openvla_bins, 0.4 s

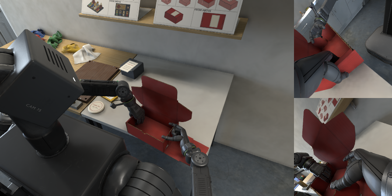R 95 150 912, -88 -21 43, 46 -63 62, 47, tips 15 -1 105, 13 81 106, 5 37 62, -8 34 56, -18 33 50. L -60 125 1031, -9 63 77, -81 -50 31, 4, tips 13 -30 103, 17 -47 104, 3 -47 104, -11 -47 102, -23 -45 92. Base. Camera 817, -8 -72 -69

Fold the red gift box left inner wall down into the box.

145 131 110 126 137 119 162 129 128 128 129 132 128 128 128 128 128 128 128 128 128 128 128 128 129 128 128 128 1 128 128 128 128 128 128 128 128 128 128 128 128 128 128 128 128 128 128
